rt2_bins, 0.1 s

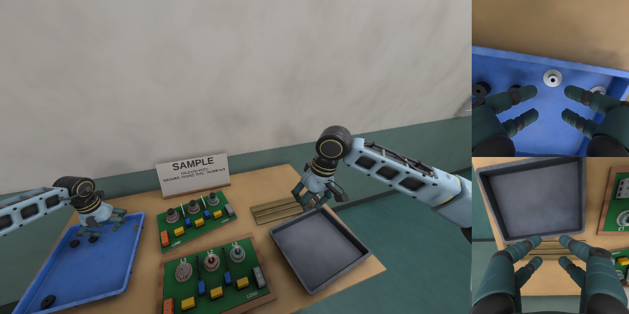R 415 -304 176, 0 0 -100, -10 100 0, 24, tips 19 -20 131, 19 20 131, -19 20 131, -19 -21 131. L 538 381 29, 0 0 -100, 20 -98 0, 31, tips 19 24 109, 19 -24 109, -19 -24 109, -19 23 109. Base. Camera 140 -16 587, 80 -15 -58, -19 -98 0

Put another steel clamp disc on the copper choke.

0 128 128 128 128 128 128 199 128 128 128 128 128 128 128 128 128 128 128 128 128 127 123 128 128 128 184 128 128 128 128 128 128 128 128 128 128 128 128 128 128 128
